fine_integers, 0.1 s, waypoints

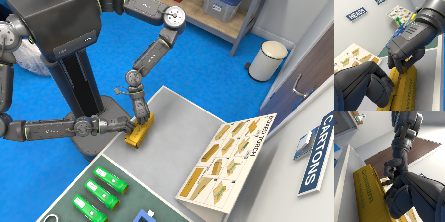R 491 -17 71, 52 43 -74, 23 76 61, 0, tips 18 37 67, 15 37 103, 5 37 63, -8 33 56, -18 33 50. L 488 27 77, 15 -7 -99, -90 41 -17, 0, tips 17 -37 68, 14 -42 105, 5 -36 62, -8 -34 56, -19 -32 50. Base. Camera 865 -252 917, -34 42 -84, 69 72 8
49106,-1667,7073,5464,25128,7847,0,1761,3684,6744,1499,3714,10334,513,3661,6285,-821,3340,5550,-1822,3258,5001,48774,2721,7706,-16489,25563,-2176,0,1730,-3734,6777,1419,-4186,10472,526,-3629,6244,-845,-3377,5559,-1862,-3249,4999,0,0,0

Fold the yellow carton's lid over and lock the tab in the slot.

49274,-1788,6287,5568,25201,7749,0,1758,3694,6738,1757,2780,9862,552,3680,6322,-824,3340,5540,-1908,3252,5086,48770,2805,6794,-16512,25624,-2011,0,1795,-3706,6779,1429,-4022,10377,559,-3610,6210,-856,-3393,5545,-1851,-3237,5082,-5,-9,0
